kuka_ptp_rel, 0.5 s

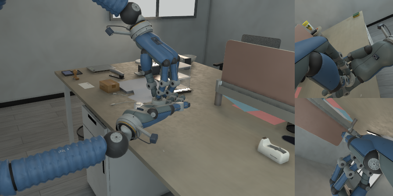R joints 56 -12 133 46 150 33 -112, 835 340 351, 17 53 83, 26 79 -56, 46, tips 92 165 119, 46 229 155, 8 246 162, -31 230 156. L joints 142 -1 -20 88 -117 38 98, 802 357 282, 4 1 -100, -92 40 -3, 4, tips 26 -60 197, 42 -86 199, 11 -93 199, -18 -66 100. Torso joints 180. Camera 968 -557 625, -21 91 -37, 97 23 2

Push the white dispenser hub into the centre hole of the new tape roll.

R: PTP_REL {A1 -0.04, A2 0.04, A3 -0.03, A4 0.15, A5 -0.02, A6 -0.07, A7 0.03}
R: GRIP(43.1)
R: SET_ring({ring_x 0.8, ring_y 0.6, ring_z -1.0})
L: PTP_REL {A1 0.08, A2 -0.01, A3 0.01, A4 0.11, A5 0.04, A6 -0.04, A7 -0.07}
L: GRIP(0.0)
L: SET_thumb({thumb_x -0.2, thumb_y -2.3, thumb_z -0.6})
L: SET_index({index_x -0.5, index_y 1.7, index_z 0.0})
L: SET_middle({middle_x 0.3, middle_y 1.1, middle_z 0.1})
